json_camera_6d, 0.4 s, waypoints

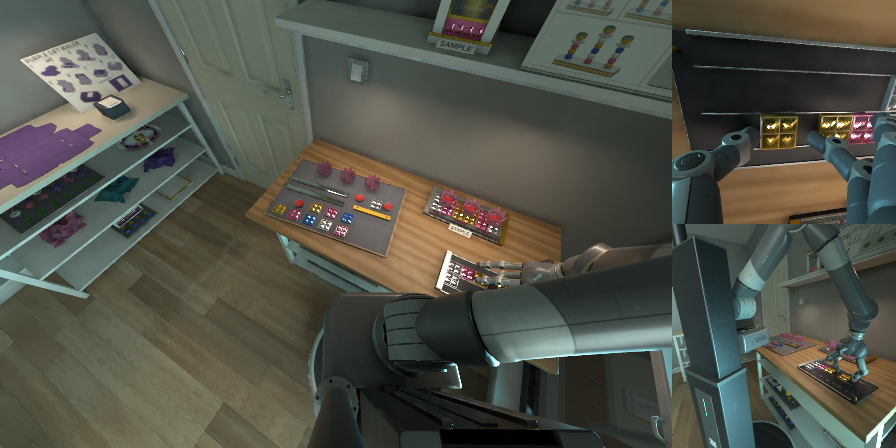R 603 224 785, -15 45 88, -86 -49 11, 56, tips 0 -41 176, 30 106 171, 0 38 178, -30 108 170. Camera 825, 0 -53 -85
{"arm": {"position": [0.603, 0.224, 0.785], "rotation": [-0.484, 0.743, -0.462, -0.863, -0.494, 0.108], "gripper": 0.056, "thumb": [0.000, -0.041, 0.176], "index": [0.030, 0.106, 0.171], "middle": [0.000, 0.038, 0.178], "ring": [-0.030, 0.108, 0.170]}}

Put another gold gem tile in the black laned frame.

{"arm": {"position": [0.576, 0.212, 0.793], "rotation": [-0.483, 0.744, -0.463, -0.863, -0.494, 0.107], "gripper": 0.058, "thumb": [0.000, -0.042, 0.176], "index": [0.030, 0.124, 0.158], "middle": [0.000, 0.039, 0.178], "ring": [-0.030, 0.123, 0.158]}}
